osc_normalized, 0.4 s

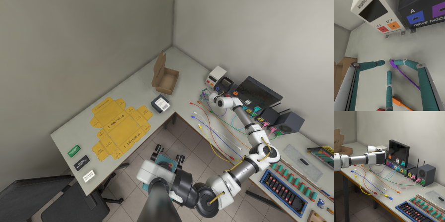R 794 -64 27, 53 48 -70, -51 -47 -72, 32, tips 0 -22 199, 20 11 199, -19 11 200. Base. Camera 166 16 928, 34 16 -93, 42 -91 -1

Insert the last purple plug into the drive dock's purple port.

[-0.027, 0.034, 0.016, 0.000, 0.000, 0.000, 0.64, 0.000, 0.000, 0.000, 0.000, 0.000, 0.000, 0.000, 0.000, 0.000, 0.000, 0.000, 0.000]
